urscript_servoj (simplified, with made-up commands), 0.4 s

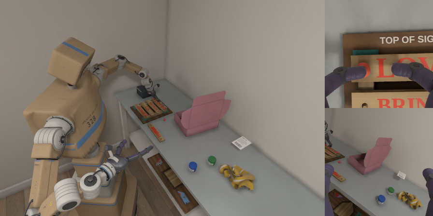R joints 6 55 34 128 -59 27 152, 370 -264 415, 51 86 -7, 83 -46 33, 126, tips 0 -74 146, 0 74 147. L joints 73 77 -95 88 -50 -20 -138, 390 598 51, 33 25 -91, 58 -81 -1, 32, tips 0 24 130, 0 -24 126. Torso joints 528. Base. Camera 489 -801 1030, -2 79 -61, 100 5 3
right: servoj([0.1121, 0.9659, 0.5915, 2.2383, -1.0256, 0.4642, 2.6465])
right: rq_move(0)
right: set_thumb([0.000, -0.074, 0.146])
right: set_index([0.000, 0.074, 0.147])
left: servoj([1.2742, 1.3496, -1.6653, 1.5387, -0.8714, -0.3577, -2.4015])
left: rq_move(191)
left: set_thumb([0.000, 0.024, 0.130])
left: set_index([0.000, -0.024, 0.126])
set_torso([0.528])
set_base([0.000, 0.000, 0.0000])

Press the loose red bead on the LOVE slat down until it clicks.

right: servoj([0.1126, 0.9669, 0.5955, 2.2411, -1.0262, 0.4654, 2.6509])
left: servoj([1.2995, 1.3785, -1.6422, 1.5754, -0.9158, -0.3440, -2.3926])
left: rq_move(186)
left: set_index([0.000, -0.026, 0.136])
